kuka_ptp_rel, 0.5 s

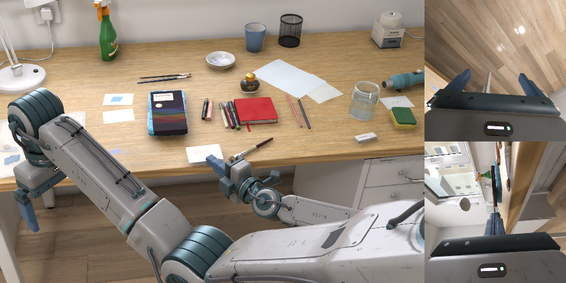R joints 6 -10 69 -141 -21 43, 684 -187 32, 98 -21 0, 0 0 -100, 0. L joints 47 0 67 0 -114 0, 724 240 194, 0 0 -100, 0 100 0, 110. Torso joints 780. Camera 111 604 874, 46 -63 -62, -80 -59 1

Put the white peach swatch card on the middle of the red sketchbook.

R: PTP_REL {A1 -0.05, A2 0.01, A3 4.73, A4 29.81, A5 0.71, A6 -25.07}
L: PTP_REL {A1 -0.03, A2 0.00, A3 0.08, A4 0.01, A5 -0.04, A6 0.00}
